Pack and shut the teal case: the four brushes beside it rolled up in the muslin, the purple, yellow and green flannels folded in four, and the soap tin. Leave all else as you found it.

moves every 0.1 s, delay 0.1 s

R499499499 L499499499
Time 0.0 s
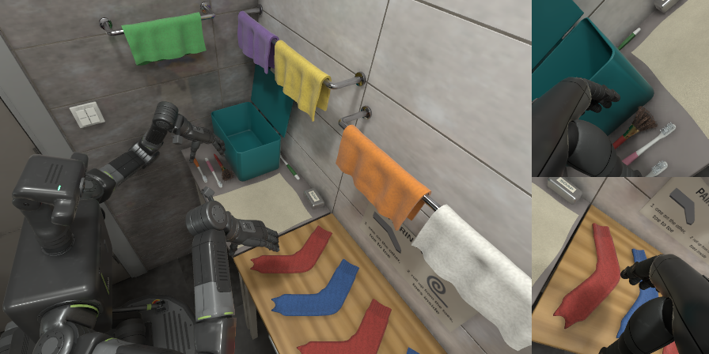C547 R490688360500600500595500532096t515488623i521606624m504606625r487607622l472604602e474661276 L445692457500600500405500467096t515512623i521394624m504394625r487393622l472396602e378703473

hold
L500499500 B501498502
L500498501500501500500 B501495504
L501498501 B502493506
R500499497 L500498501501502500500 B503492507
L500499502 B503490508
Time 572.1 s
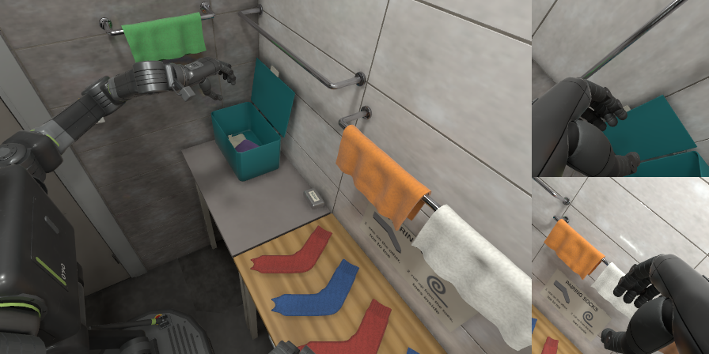C547 R502595264538582544554442562041t515519624i521575626m504575626r487576622l472578609e430626196 L470614444541582539441557443041t515482624i521425625m504425625r487425621l473423609e377625451

hold
L502500501 B500500501
R500499502 L502500500 B500500502
L502499499500501500500 B500500504
L503499498 B500500505
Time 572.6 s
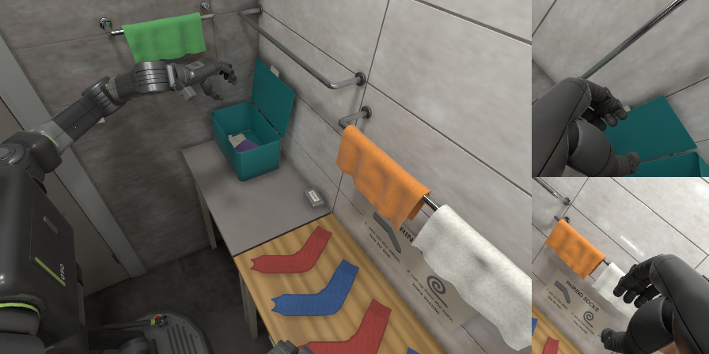C547 R502595265537582544554442562041t515519624i521575626m504575626r487576622l472578609e431626196 L471615445541582540441557443041t515482624i521425625m504425625r487425621l473423609e377625451

L504499497500502500500 B499500505
L505500496 B500500506
L506500495500502500500 B500500508
L508500495 B500500509
L509500495500502500500e506496498 B500500509
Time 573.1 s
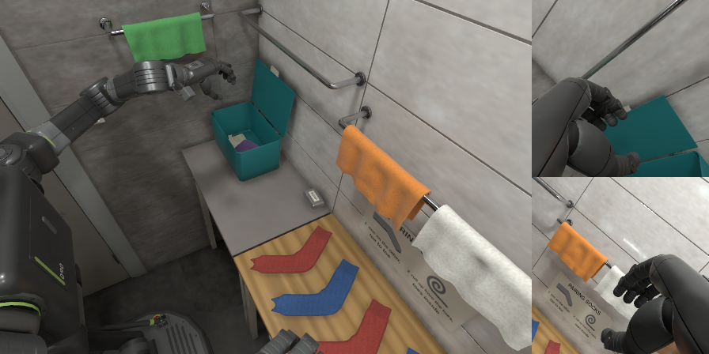C547 R503595268536582545552442563041t515519624i521575626m504575626r487576622l472578609e434626197 L470615445541582540441557443041t515482624i521425625m504425625r487425621l473423609e377625450

L509499493500502500500 B500500510
L509499493500503500500 B500500511
L510500492500503499500 B500500512
L511500492500503499500 B500500513
L512500491500503500500 B500500514
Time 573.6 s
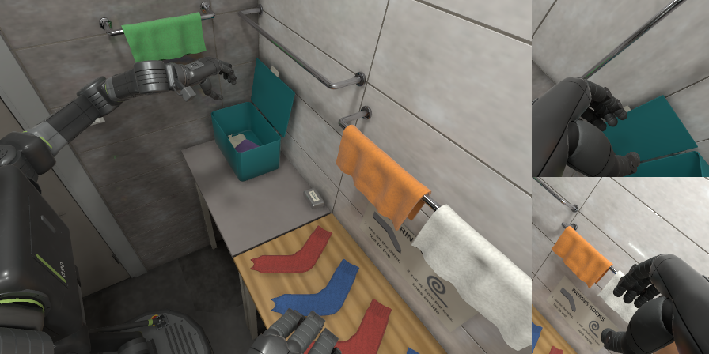C547 R506595274534582546549442565041t515519624i521575626m504575626r487576622l472578609e439625200 L471615445541582540441557443041t515482624i521425625m504425625r487425621l473423609e375625449

L513499490500503500500 B500500515
L514499489500503500500 B500500516
L514499489500504500500 B500500517
L515499489500504500500 B500500518
L515499488500504499500 B500500518
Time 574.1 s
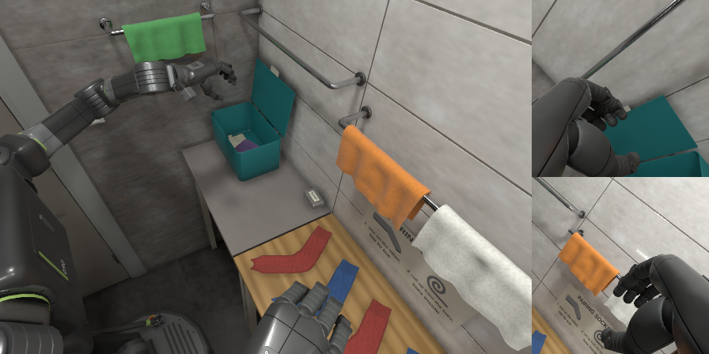C547 R508595282531582548545442568041t515519624i521575626m504575626r487576622l472578609e447625204 L470615445541582540441557443041t515482624i521425625m504425625r487425621l473423609e374624446

L516499487500504499500 B500500518
L517500487500504500500 B500500519
L518500486500505500500e513496495 B500500520
L518499486500505500500 B500500521
L518499486500505500500 B500500522
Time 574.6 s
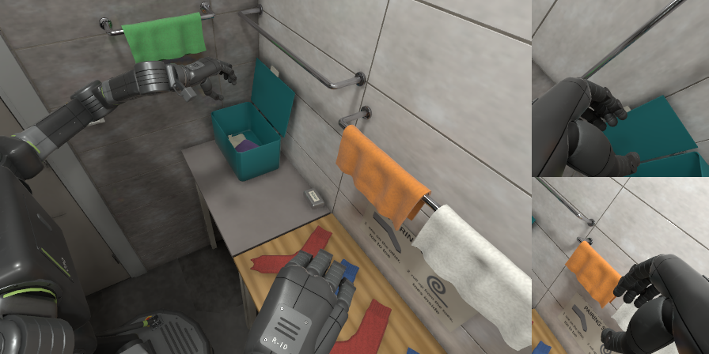C547 R511595292528582550540442571041t515519624i521575626m504575626r487576622l472578609e455625210 L471615445541582540441557443041t515482624i521425625m504425625r487425621l473423609e372623444

L518500485500505500500 B500500522
L519500484500505499500 B500500522
L520499484500505499500 B500500523
L520500484500505500500 B500500523
L520499483500505500500 B500500523
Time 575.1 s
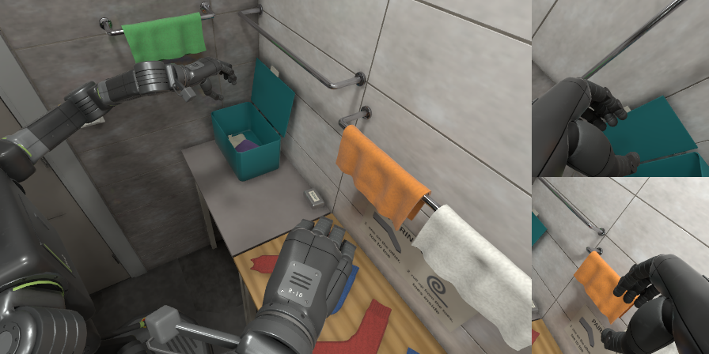C547 R513595304523582553534443575041t515519624i521575626m504575626r487576622l472578609e465625217 L471615445541582540441557443041t515482624i521425625m504425625r487425621l473423609e370623440

L520499483500505500500 B500500524
L521499483500505500500e516497493 B500500525
L521499483500506500500e516495493 B500500524
L521499482500506499500 B500500525
L521498482500506499500 B500500525
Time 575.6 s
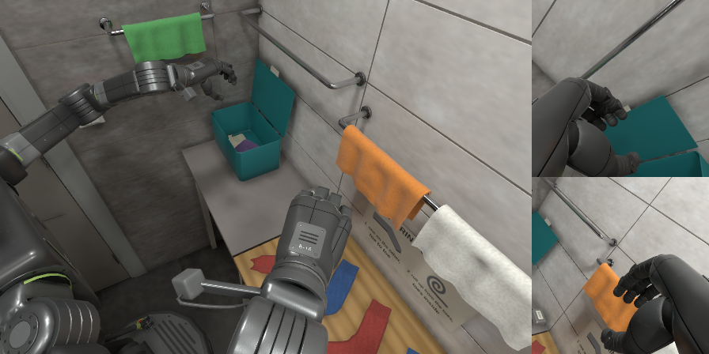C547 R514595316518582554527443577041t515519624i521575626m504575626r487576622l472578609e475626227 L471615445541582540440557443041t515482624i521425625m504425625r487425621l473423609e368622436

L521499482500505500500 B500500525
L521499482500505500500 B500500524
L521499482500506499500 B500500525
L521499483500506499500 B500500525
L521500482500505500500 B500500525
